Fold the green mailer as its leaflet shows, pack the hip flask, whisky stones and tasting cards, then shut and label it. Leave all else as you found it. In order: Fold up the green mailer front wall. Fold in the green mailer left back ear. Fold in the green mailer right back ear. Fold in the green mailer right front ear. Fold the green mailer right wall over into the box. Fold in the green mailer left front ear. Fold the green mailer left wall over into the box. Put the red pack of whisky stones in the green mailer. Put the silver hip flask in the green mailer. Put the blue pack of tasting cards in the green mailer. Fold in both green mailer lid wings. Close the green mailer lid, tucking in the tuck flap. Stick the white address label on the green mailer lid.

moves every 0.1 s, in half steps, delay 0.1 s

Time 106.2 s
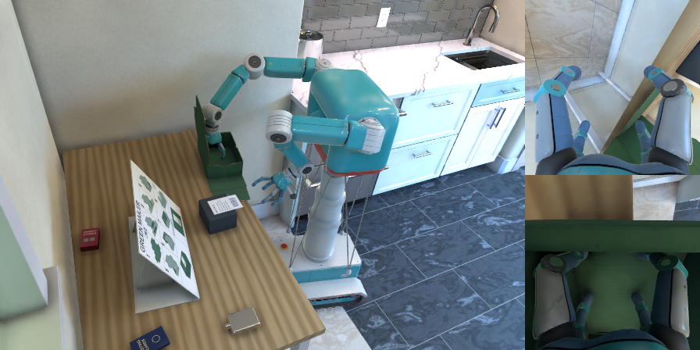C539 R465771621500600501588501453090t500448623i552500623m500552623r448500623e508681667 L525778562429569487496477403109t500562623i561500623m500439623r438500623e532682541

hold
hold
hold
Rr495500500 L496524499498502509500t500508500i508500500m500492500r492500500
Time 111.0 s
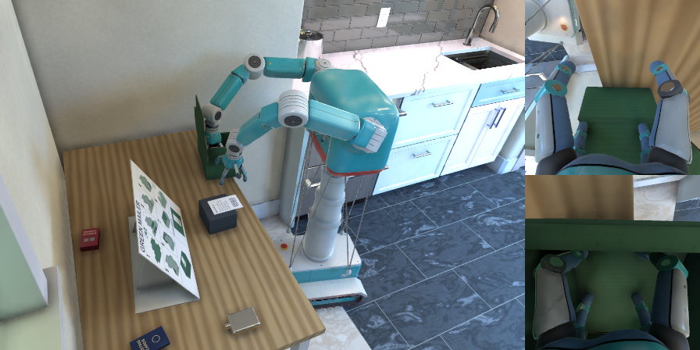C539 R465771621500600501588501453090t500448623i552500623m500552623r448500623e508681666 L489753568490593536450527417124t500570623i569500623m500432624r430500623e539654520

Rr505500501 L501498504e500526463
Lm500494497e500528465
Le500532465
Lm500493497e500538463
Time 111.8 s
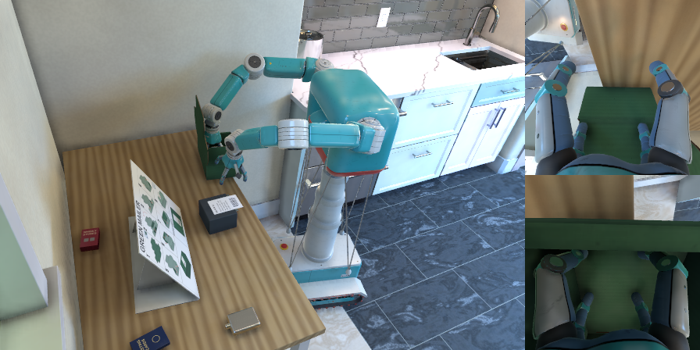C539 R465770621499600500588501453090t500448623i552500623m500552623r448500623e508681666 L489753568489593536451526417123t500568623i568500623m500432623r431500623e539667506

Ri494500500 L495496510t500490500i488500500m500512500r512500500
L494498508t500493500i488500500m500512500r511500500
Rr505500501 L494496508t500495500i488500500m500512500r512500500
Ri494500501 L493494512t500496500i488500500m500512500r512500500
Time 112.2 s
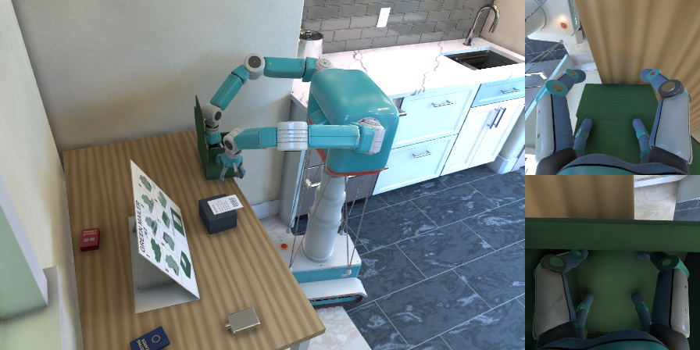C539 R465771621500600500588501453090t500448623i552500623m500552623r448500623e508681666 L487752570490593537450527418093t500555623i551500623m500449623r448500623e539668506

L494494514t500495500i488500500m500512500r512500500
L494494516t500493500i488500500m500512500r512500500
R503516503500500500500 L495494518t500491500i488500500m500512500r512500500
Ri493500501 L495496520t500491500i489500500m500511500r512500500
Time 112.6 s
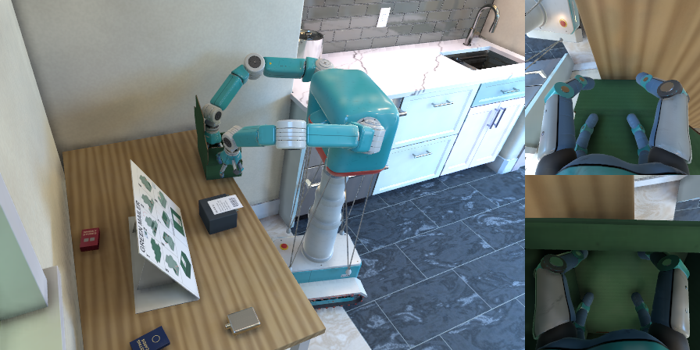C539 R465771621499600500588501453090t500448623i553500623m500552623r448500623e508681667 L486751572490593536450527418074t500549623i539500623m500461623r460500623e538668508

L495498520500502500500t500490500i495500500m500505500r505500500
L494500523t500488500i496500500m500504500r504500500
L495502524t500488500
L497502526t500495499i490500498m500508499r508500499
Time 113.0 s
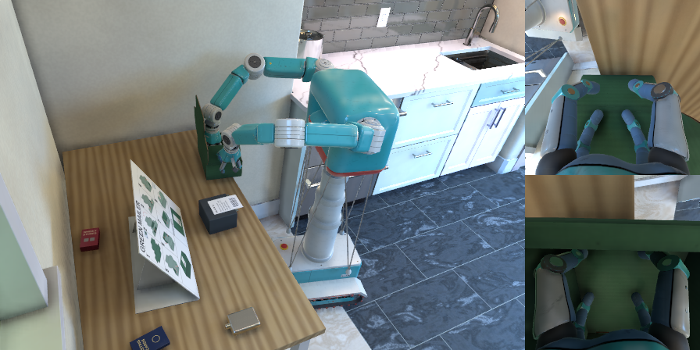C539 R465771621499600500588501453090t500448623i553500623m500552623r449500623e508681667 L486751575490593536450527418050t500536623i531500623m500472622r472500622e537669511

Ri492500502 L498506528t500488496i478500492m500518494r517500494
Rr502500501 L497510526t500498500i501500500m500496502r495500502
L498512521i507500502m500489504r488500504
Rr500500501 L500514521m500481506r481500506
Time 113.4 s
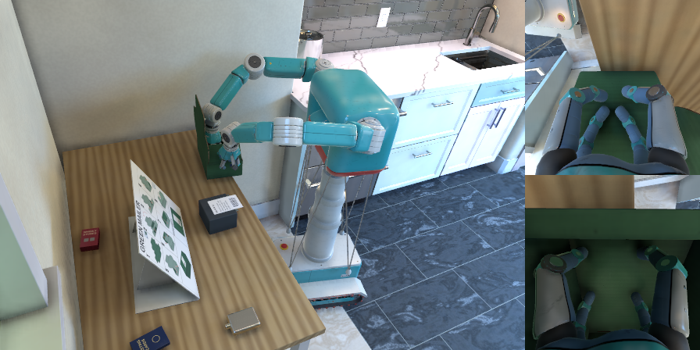C539 R465770621499600501588501453090t500448623i551500623m500551623r453500623e508681667 L485751579490592537449527418032t500528623i524500622m500482619r483500619e536670514

Ri494500501r498500500 L498518523m500481505r480500505
Ri494500501m500501500r497500500 L498520523m500481504r480500505
Rr495500500 L498522521498500499500m500481504r479500505
Ri495500501r495500500 L499526519m500480504r478500505
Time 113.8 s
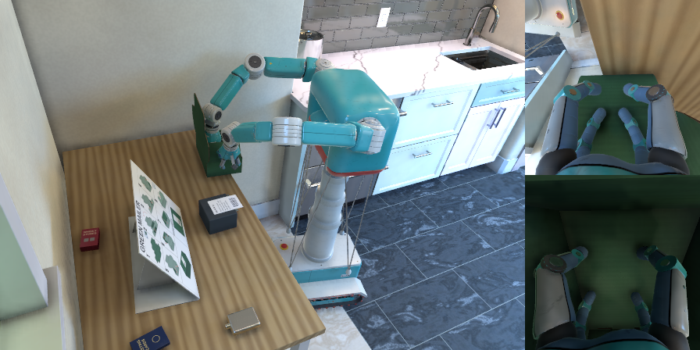C539 R465770621499600501588501453089t500448623i551500623m500551623r452500623e508681667 L485752582489592537449527418040t500529623i529500623m500476621r477500620e535670516

Rr495500500 L499526519497500497500m500482504r479500505
Rr495500500 L502520520495502497500r481500504
R506516498r495500500 L501516518493502498500r484500502
L503512516491502496500m500494501r488500501
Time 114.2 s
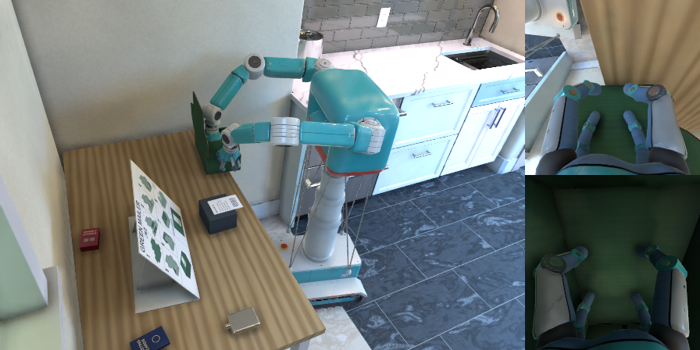C539 R465770621499600501588501453090t500448623i552500623m500551623r448500623e508681666 L485757583490593534450525417055t500529623i529500623m500461625r464500625e534672520

Ri494500500m500502500 L502512514488502495500m500498500r491500500
L503512512486502496500m500502499r495500500
Rr499500501 L503512512484502494500m500509498r497500500
Ri496500501 L503510510481502493500m500510498r499500499
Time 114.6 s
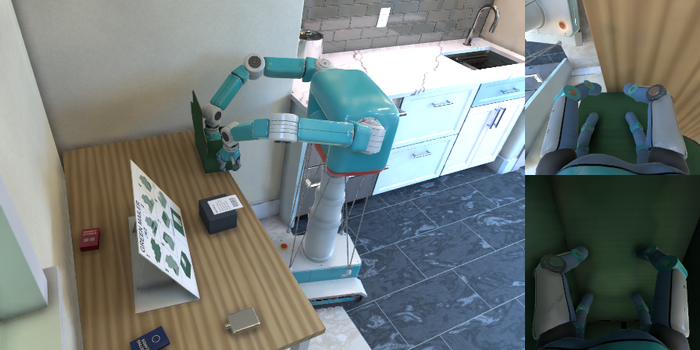C539 R465771621499600501588501453091t500448623i549500623m500552623r446500623e508681666 L485759584492596526451519415054t500529623i529500623m500462625r462500625e533672525

Ri497500501m500500501r500500501 L502508506479502494500m500509499r500500499
Ri498500501r501500501 L502508501482502495500m500505499r501500499
L502506499488502495500r501500500
Ri499500501r502500500 L500504500r502500500
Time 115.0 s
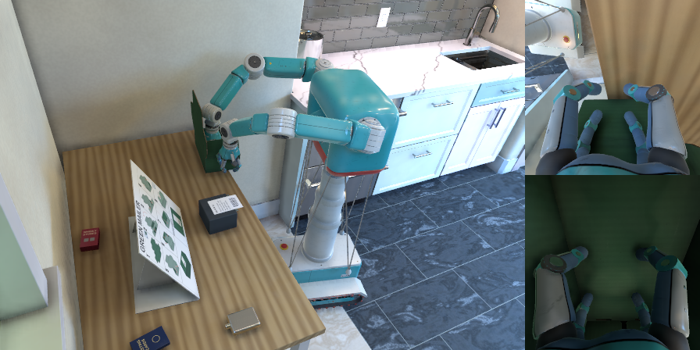C539 R465771621499600500588501453091t500448623i549500623m500553623r446500623e508681667 L486760584496599515452511413046t500529623i529500623m500470623r465500624e532672532

Lr502500500
Ri500500501m500499500 L500500500498502501500r503500500
Rr503500500 Lr503500499
Ri501500502r503500501 Lr503500499
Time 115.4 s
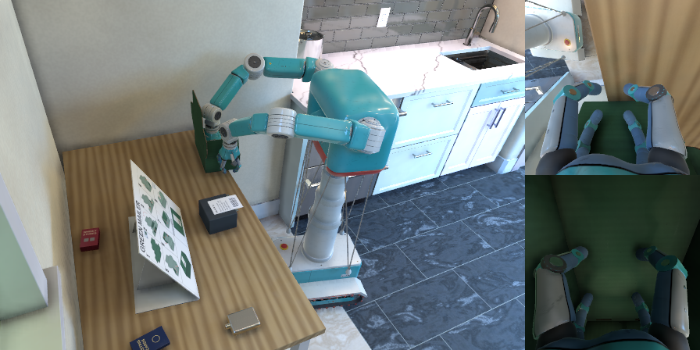C539 R465771621500600500588500453091t500448623i550500623m500553623r446500623e508681666 L486761584496599514451510414046t500529623i529500623m500470623r468500624e532673532

Rt500501500i497500501m500498500
R503516503496500501500t500510500i489500500m500490500r511500500 L499492502509498502500r502500500
R502516506493500498500t500512500i488500500m500488500r512500500 L497480505523496506500
R500514508491500496500m500488500r512500500 L493470506529494508500
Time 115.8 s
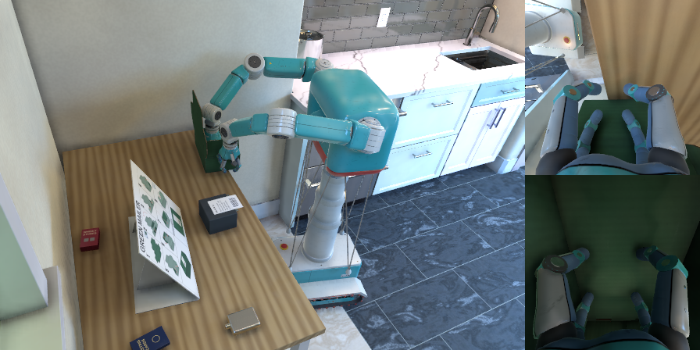C539 R465771621500600499588500453082t500453623i549500622m500549623r450500623e508681667 L486760585495598518451514414046t500529623i529500623m500470623r471500623e532672531

R500514506489498497500t500508500i494500501m500495500r505500500 L493466506528496509500
R502516506487498498500t500504500i494500501m500495500r505500500 L494464508523498506500r499500500
R502516506487498498500t500504500i494500501r504500500 L494464508516500506500
R500516508488498495500t500505500 L492464509512500505500
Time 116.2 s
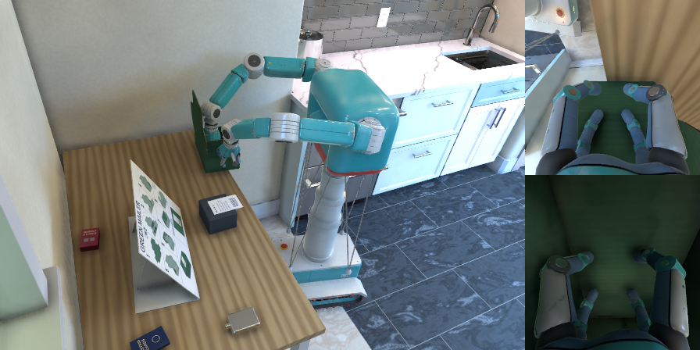C539 R464770622501600494588496454069t500457623i545500622m500540623r459500623e508682670 L484752586489593536452527416045t500529623i529500623m500471623r471500623e534670521

R498518509488498495500 L493464510511500503500
R498518509486498496500 L493468510509500502500r499500500
R500520508486498496500i495500501 L493474512506500500500m500499501
R500520506i495500501 L492486517
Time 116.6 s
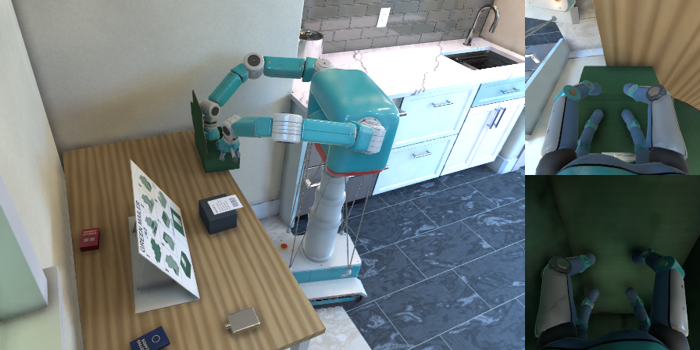C539 R464770622503599487589491455064t500460623i543500622m500538623r462500623e508683674 L483745589487589543452532419045t500529623i529500623m500471623r471500623e535668518

R500520506493500498500 L491498519498500501500
Rt500507499i489500500m500489498r511500498 L493506519496500499500
Rt500516497i476500496m500476493r525500493 L493510519495500497500r498500500
Rt500520495i470500493m500472490r528500490 L494516516495500497500
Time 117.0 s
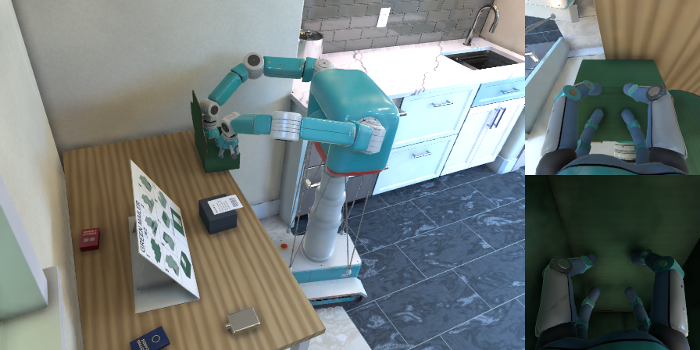C539 R463770623503599485589490455048t500467622i536500621m500528621r471500621e508684675 L482745592487590541452531418045t500529623i529500623m500471623r471500623e534669522

Rt500512498i480500496m500487496r513500496 L496518514495500497500r498500501
Rt500491503i510500504m500516505r484500505 L498514509m500498500
Rt500480506i520500506m500524507r476500507
R508510500t500477506 L502504501498498501500
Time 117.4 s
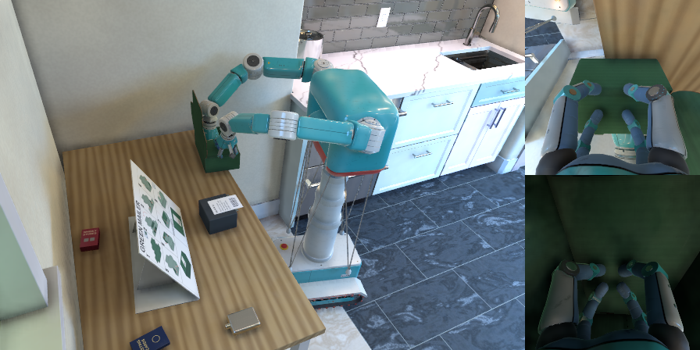C539 R463771623503599484589490455039t500476619i523500619m500527622r472500622e508684676 L481747594488591540452530417046t500529623i529500623m500470623r470500623e533670525

Rt500477505i518500504 Lm500501500
Rt500477504i518500503 Lm500501500
R499500502500500500500t500477503i518500503 L498500501500500500500
Rt500477503i518500503
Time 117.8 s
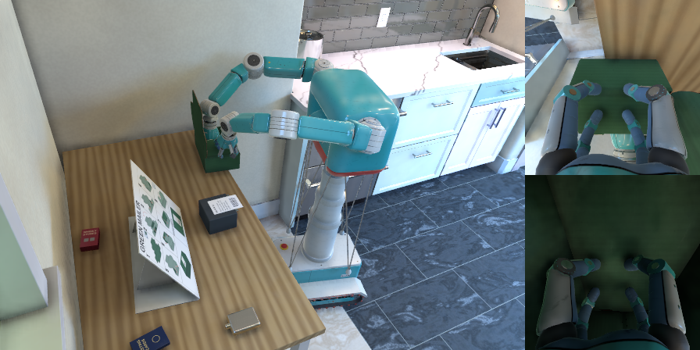C539 R463770622502599484589491455062t500462623i535500622m500537623r463500623e508683676 L481747594487591539453529417046t500529623i529500623m500470623r470500623e533670525

R499506504t500483501i514500502
Rt500491500
Rt500496500
Rt500501500
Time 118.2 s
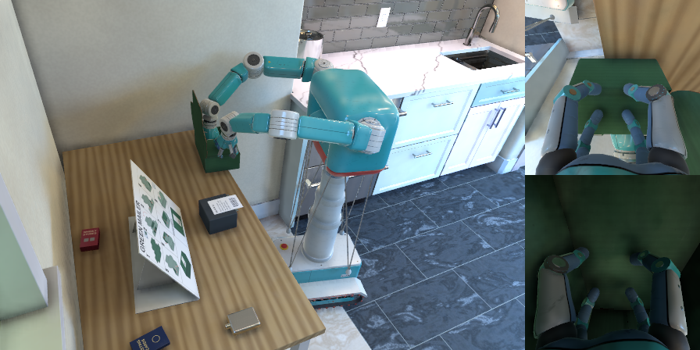C539 R463769622502599484589491455074t500450624i540500623m500537623r462500623e508683675 L481747594487591540453529417046t500529623i529500623m500470623r471500623e533670525

R505518509499500496500t500504500i509500501
R508532514498500492500t500506500 L501506502498502499500
R511536516t500508500i508500502 L501508502
R511538516500498492500t500511500
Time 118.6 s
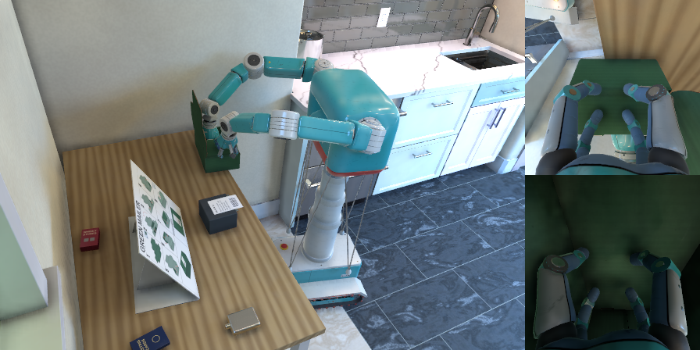C539 R463769622503599483589490455074t500450623i540500622m500537623r462500623e508684676 L481747594487591539452529417046t500529623i529500623m500470623r470500623e533670525

Rt500512500i508500502
Rt500512501i508500503
Rt500511501
Rt500511500 Lr501500500
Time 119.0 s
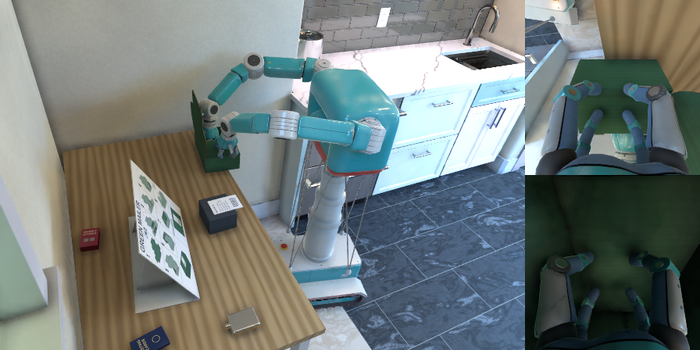C539 R463769623503599485589491455066t500458624i538500623m500537623r462500623e508684676 L481748594487591539452529417046t500529623i529500623m500470623r469500623e533670526

Rt500511500 L499510502497500497500
L499516504492500494500
Rt500509499 L498522507
L498522509495498497500
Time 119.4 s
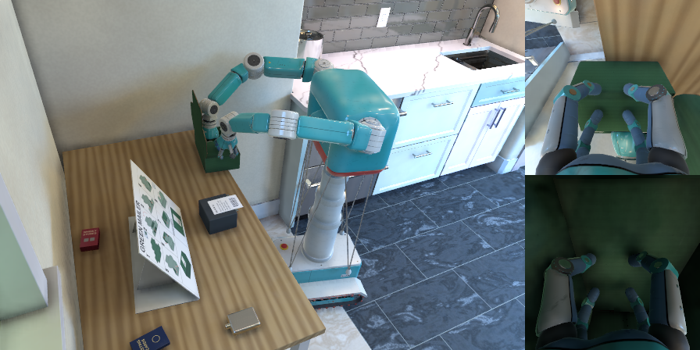C539 R463769623503599485589491455062t500462624i537500623m500537623r462500623e508684676 L481750595489592536452527416046t500529623i529500623m500470623r469500623e533671528

Ri510500503 L498524509r501500500
L499522511r502500500
L500522513497502497500
Rt500502500i512500503 L499520511
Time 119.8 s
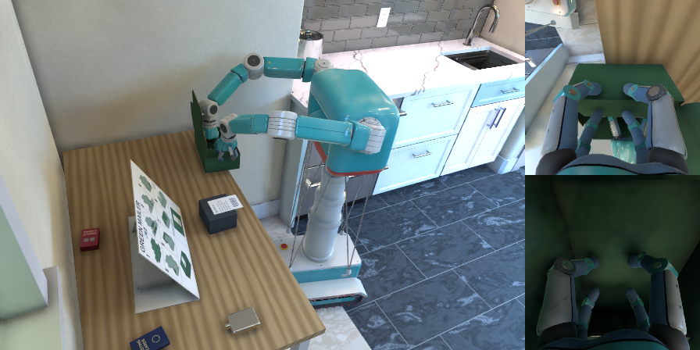C539 R463770624504599485589490455057t500467623i536500622m500537623r462500623e508684676 L481753596489593535453526416046t500530623i530500623m500470623r470500623e532673530

Rt500501500 L501522510495500497500
Rt500500501i513500503 L503524510493500498500
L505526509488500495500i497500500
Rt500499500i514500503 L506526507483500492500r502500500
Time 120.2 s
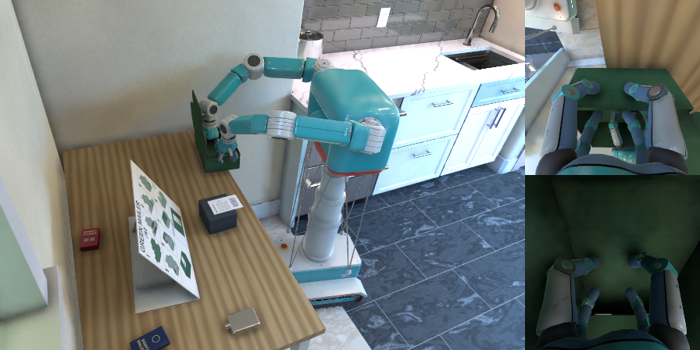C539 R463770624504599485589490455057t500467623i536500622m500537623r462500623e508685676 L482757597490595531453523415047t500531623i532500623m500470623r470500623e532675533

Rt500498500 L507524504476500490500
Rt500497501i515500503 L506522498472500489500t500498499i497500499r503500500
Rt500496501i515500504 L503516497479500492500
Rt500495502i516500504 Lt500499500
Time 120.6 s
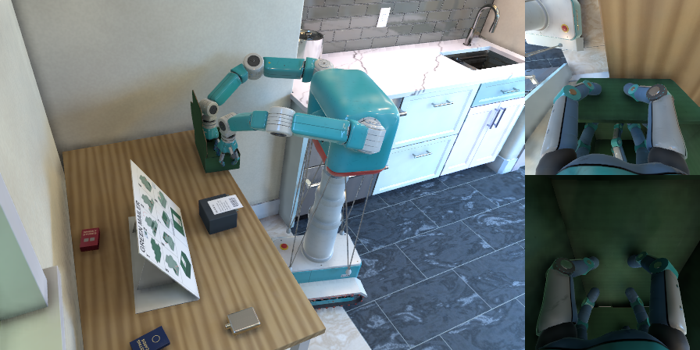C539 R463770624504599485589489455058t500466622i536500622m500537623r462500623e508685675 L483761597496599515454511412046t500529623i529500623m500470623r469500623e532677543

Li501500501
Rt500494502i517500504 L499502498498500501500t500501501i501500501
Rt500493501 Lt500501500r504500499
Rt500492501i518500503 Lt500498500i498500500
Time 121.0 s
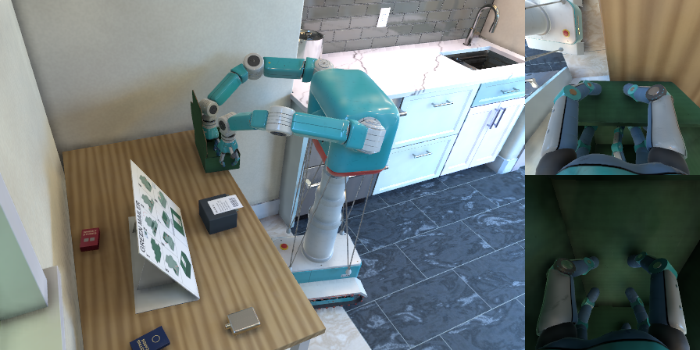C539 R463770624504599485589489455058t500466623i536500623m500537623r462500623e508685675 L483761597496599513454510412046t500530623i529500624m500470623r470500624e532678545

L499502498t500495500i494500500r502500500
Rt500491501i519500503 Lt500495500r501500500
Rt500490501 L499502496t500495500i494500500
Rt500490502i520500503 L499504496t500495500i494500500
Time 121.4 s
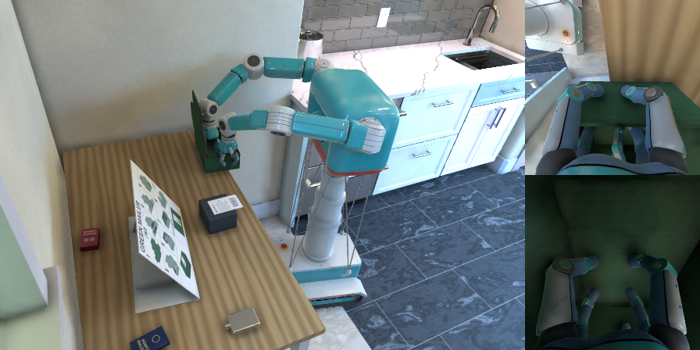C539 R463770624505599485589489456059t500465622i536500623m500537623r462500623e508685675 L483762597496599513454510412042t500525623i525500624m500470623r469500624e532678545

L501504496t500495500i494500499
Rt500490502i521500503 L499504496500502500500t500495500i498500499
L499504498t500495500
L499504498t500498499i497500499m500503499r504500499
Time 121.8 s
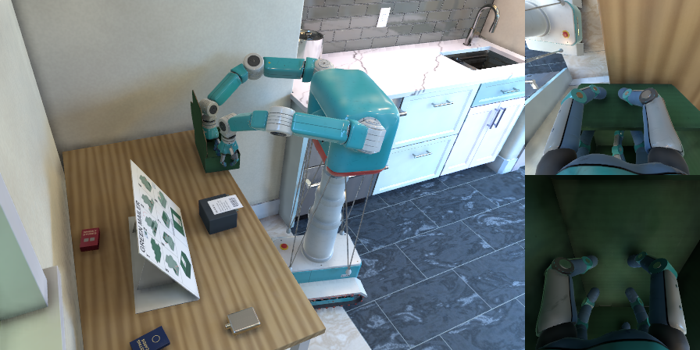C539 R463770624504599485589489456060t500464623i536500623m500537623r462500623e508685675 L484762596496599513454510412036t500520623i521500623m500470623r469500624e532678544

Rt500489502i522500503 L499502498t500488494i481500492m500520493r521500492
L499500498500500500500t500479487i469500481m500534483r535500482
L498498499t500475483i466500474m500539476r540500475
Ri522500502 L498496499t500477484i466500473
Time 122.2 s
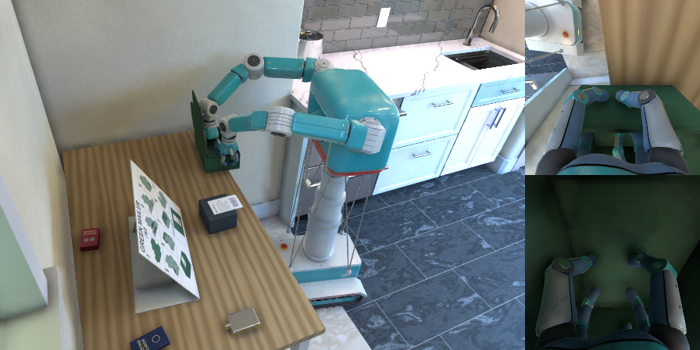C539 R463770624504599485589490456061t500463623i536500623m500537623r462500623e508684675 L484762596496599513454510412028t500515622i516500622m500473622r473500623e532678543

Rt500489501i523500502 L498494501r537500476
L497490503t500482488i471500478m500526484r526500484
Lt500485489i472500477m500521487
Li472500476r521500486
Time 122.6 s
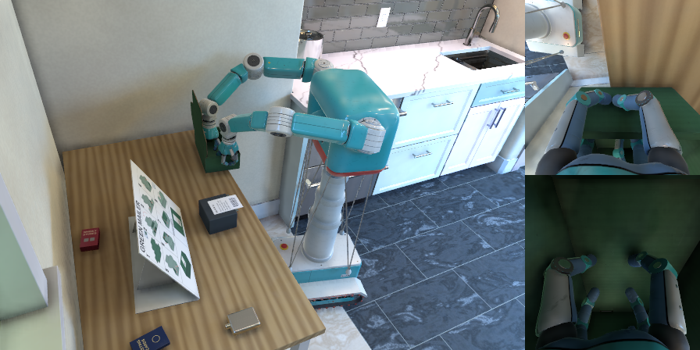C539 R463769623504599485589490455062t500462623i537500623m500537623r462500623e508684675 L484763595497599512453509412011t500509618i511500620m500485618r485500618e532678543

hold
Ri523500501 Li472501476m501521486r521501486
Rt500491501
Li471501476m501521487r521501487
Rt500492501 Li471501476m501521487r521501487
Ri524500501 Li471501475m502521486r521501486
Li471501475m502521486r521502486
R514518506496500495500i524500502 L495490506i471502475m502521486r521502486
R516496506499500496500t500493502 L495492504i471502475m502521486r521502486
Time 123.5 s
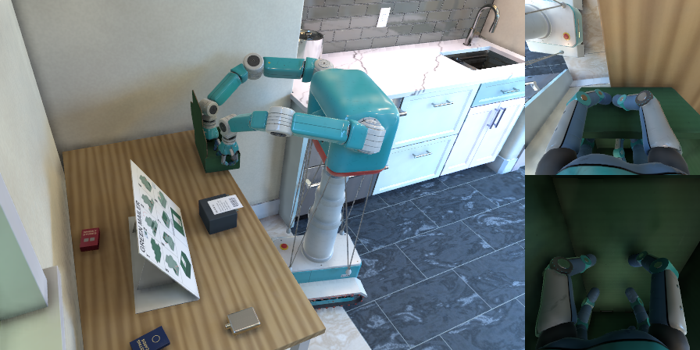C539 R463770623504599485589490455063t500461623i538500623m500537623r462500623e508684675 L484763595497599512453509412011t500509618i511500620m500485619r485500619e532678543

R515470508504502499500 L496494501i471502474m502521486r521502486
R515448510507502502500t500503500i515500499e503450510 L499496498i471502474m503521486r521502486e497498497
R521432500509502504500t500507499i490500499e504438501 L505500490t501485489i472502475m503520487r520502487
R527430494511504503500i481500499e508438498 L505500480501504502500t501490493i478502483m503512493r512503493
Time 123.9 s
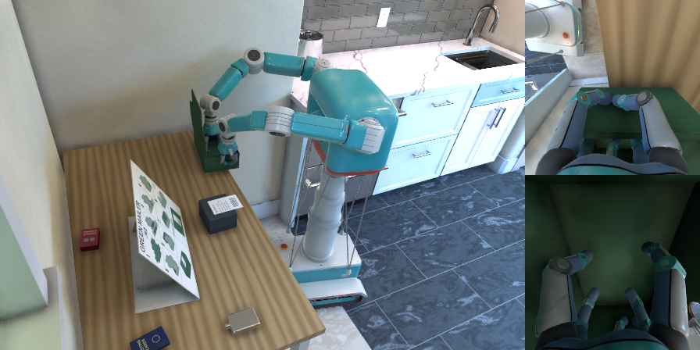C539 R466760625504600491588492454066t500458624i557500625m500537623r462500623e508675677 L484763594496599512454509412011t500509618i511500620m500485619r485500619e532677543

R532436482513506502500t500504499i481500498e508444483 L504498463500508500500t501491494i479503484m503511494r511503494
R535440471514510504500 L505496446502512499500t501491494i479503484m504511494r511503494
R539450468511514503500 L506496436502514499500t501491494i479503484m504511494r511503494
R543462475504514501500i498500500 L508498433501514502500t501491494i479503484m504511494r511503494
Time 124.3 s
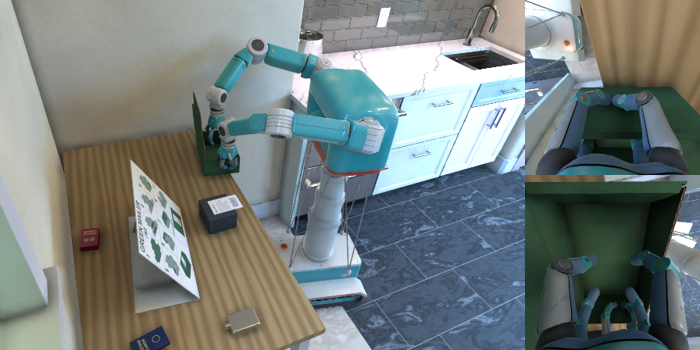C539 R473748619501600500585499447062t500462623i539500623m500537623r462500623e511663673 L484763584498599513447510416011t500509618i511500620m500484619r484500619e532675533

R544472481502514499500 L506498436501514502500t501491494i479503484m504511494r511503494
R545476483500514500500 L506496436500514500500t501491494i479503484m504511494r511503494
R550480479500514500500e510470491 L506496434500514500500t501491494i479503484m504512494r511504494
R552482479500514500500e512468490 L506498436500514500500t501491494i479503484m504512494r511504494
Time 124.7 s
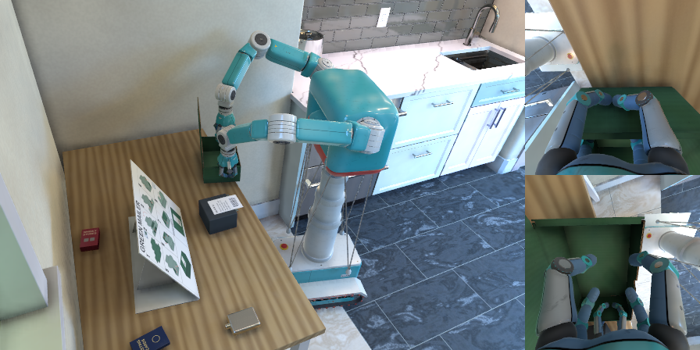C539 R481744616501600500580499440062t500462623i538500623m500537623r462500623e512658673 L485762571499599513439509421012t500509618i510500619m500484619r484500619e533673524

R553484476500514500500e510474485 L507498438500514500500t501491494i479503484m504512494r511504494
R555486474499514498500e510476483 L507496438502514499500t501490494i479503484m504511494r511504495
R557488473499514498500 L504496436502514499500t501490494i479503484m504511495r511504495
R557488473500512500500 L505496438501512502500t501490494i479503484m504511495r511504495
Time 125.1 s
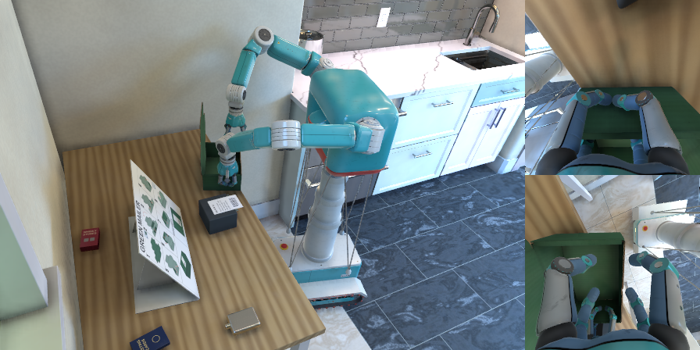C539 R494741609501600500572499430062t500462623i538500623m500537623r462500623e515651669 L486762556501599513430510429012t500509618i510500619m500484619r484500619e536673511

R542492481500508500500 L504498457501508502500t501490493i479503483m504511494r511504494
R521496492502504499500 L503496482500504500500t501490493i478503483m505511494r511504494
Lt501490493i478503483m505511494r511504494
Lt501490493i478504483m505511494r511504494
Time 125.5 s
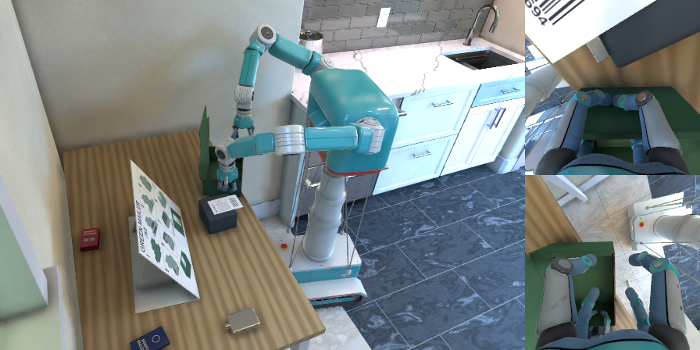C539 R499740607501600500569499428062t500462623i538500623m500537623r462500623e516649666 L487763550501599513427510432011t500509618i510500619m500484619r484500619e537673507

Lt501490493i478504483m505511494r511504494
Lt501490493i478504483m505511495r510504495
Lt501490493i478504483m505511495r510504495
L504496501t501490493i478504483m505511495r510504495
Lt501490494i478504483m505511495r510505495
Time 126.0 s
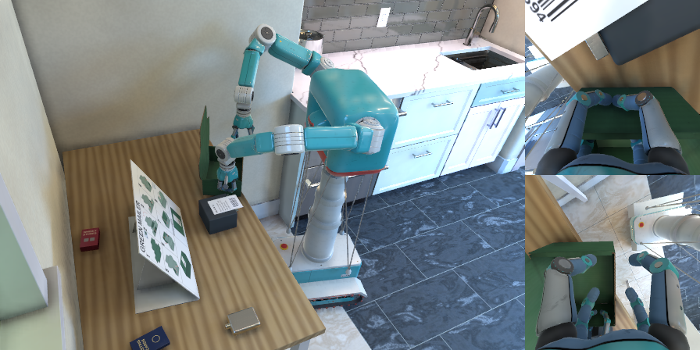C539 R499740607501600500569499428062t500462623i538500623m500537623r462500623e516649666 L487762550501599513428510432012t500509618i510500619m500484619r484500619e537673507

Lt501490493i478504483m505511494r510505495
Lt501490493i478504483m505511494r510505495
Lt501490493i478504483m505511495r510505495
Lt501490493i478504483m505511495r510505495 B502500500
Lt501490493i478504483m505511495r510505495 B512500500
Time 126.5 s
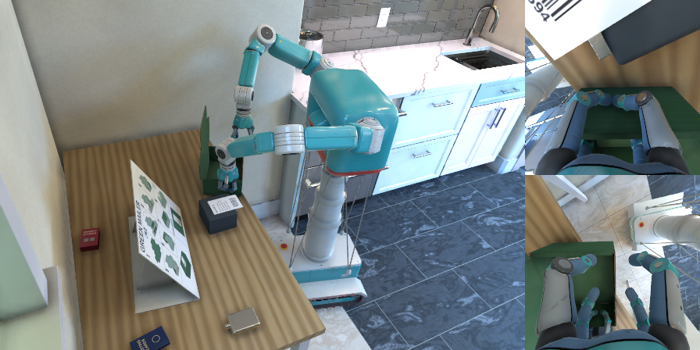C539 R499740607501600500569499428062t500462623i538500623m500537623r462500623e516649666 L487762550501599513428510432012t500509618i510500619m500484619r484500619e537672507

Lt501490493i478504482m505511494r510505495 B527500500
Lt501490493i478504482m506511494r510505495 B540500500
Lt501490493i478504482m506511494r510505495 B546500501
Lt501490493i478504483m506511495r510505495 B543500501
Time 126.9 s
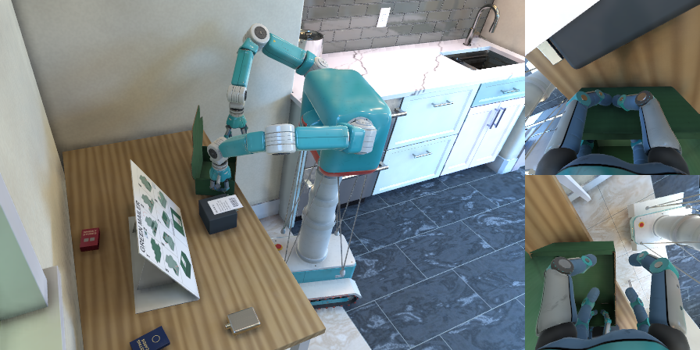C539 R489740605501600500569499427062t500462623i538500623m500537623r462500623e506649665 L477762549501599513427509432012t500509618i510500619m500483619r484500619e527672506

Lt501490493i478504482m506511495r510505495 B533500502
Lt501490493i478504482m506511495r510505495 B517500502
Lt501490493i478504482m506511495r509505495
Lt501490493i478504482m506511495r509505495
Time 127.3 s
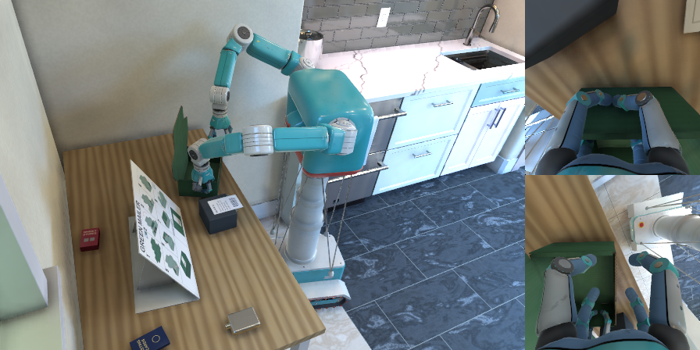C539 R475740603502600500569499427062t500462623i538500623m500537623r462500623e492649663 L463763547501599513427510432012t500509618i510500619m500483619r484500619e513672503

Lt501490493i478504482m506511494r509505495
Lt501490493i478504482m506511494r509505495
Lt501490493i478504482m506511494r509505495
Lt501490493i478504483m506511495r509505496
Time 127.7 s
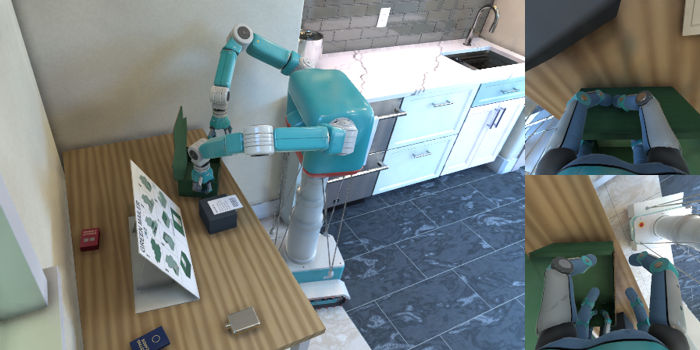C539 R475740603501600500569499428062t500462623i538500623m500537623r462500623e492649662 L463763547501599513427510432012t500508618i510500619m500483619r484500619e513673503

Lt501490493i478504483m506511495r509505496
Lt501490493i478504483m506511495r509505496
L500496500t501490494i478504483m506511495r509505496
L502498501500500500500t501490494i478504483m506511495r509505496 B500500500
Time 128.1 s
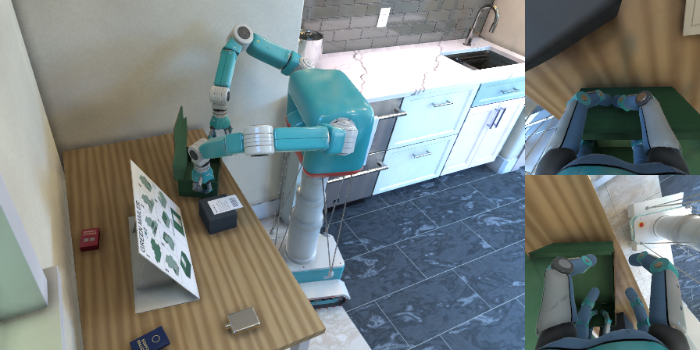C539 R475740603501600500569499428062t500462623i538500623m500537623r462500623e492649662 L463762547501599513427510432012t500508618i510500619m500483619r484500619e513672503

L502500501496498501500t501490493i478504482m506511494r509506495
L501506504492498502500t501490493i478504483m506511495r509506496
L502508506490498501500t501490493i478505483m506511495r509506496
L504510505490498501500t501488491i475504480m506514493r513505494
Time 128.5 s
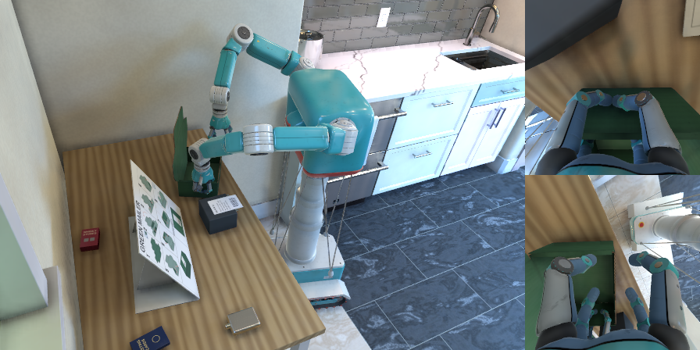C539 R475740603501600500569499428062t500462623i538500623m500537623r462500623e492649662 L463763547500600509428506431011t500508618i510500618m500483619r484500619e512672506

L504514507485498500500t501485489i473504476m506518490r516505491
L502518508477498500500t501483486i470504472m506521487r520505488
L503522510470498498500t500486489i474500480m500525483r525500483
L503524510468498499500
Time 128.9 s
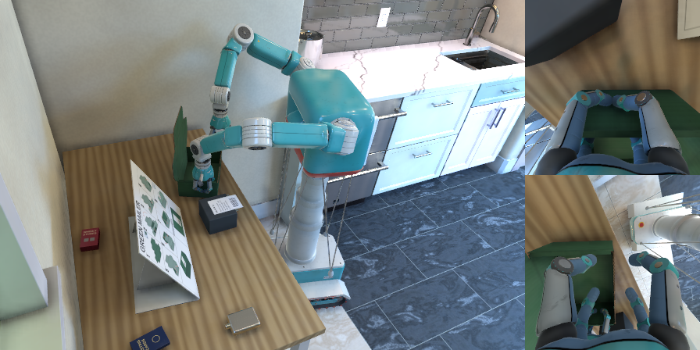C539 R476740603501600500569499428062t500462623i538500623m500537623r462500623e492649662 L463763547499600498429498430011t500508618i510500618m500483619r484500619e511670511

L504524507477500498500
hold
hold
L504512505504498499500t500486490i477500482m500521487r521500487
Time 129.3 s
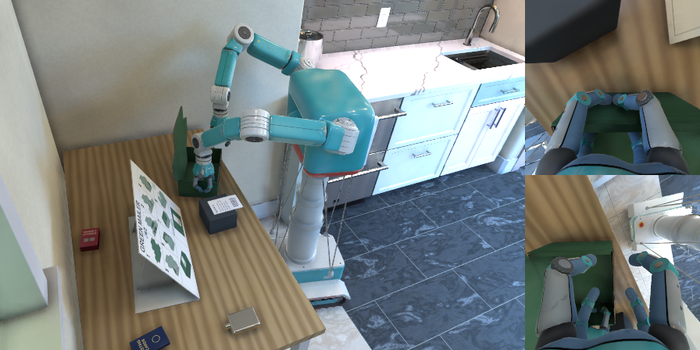C539 R476740603501600500569499428062t500462623i538500623m500537623r462500623e492649662 L463763548499599483429487431012t500510619i510500619m500484618r484500618e509669520

L504502505510498499500t500494496i489500494m500509496r510500496
L503492503510500499500t500501500i501500500m500499500r500500501
L502482501512500499500t500502500i502500500m500498500r498500500
L498460501514500498500t500503500i503500500m500497500r497500500
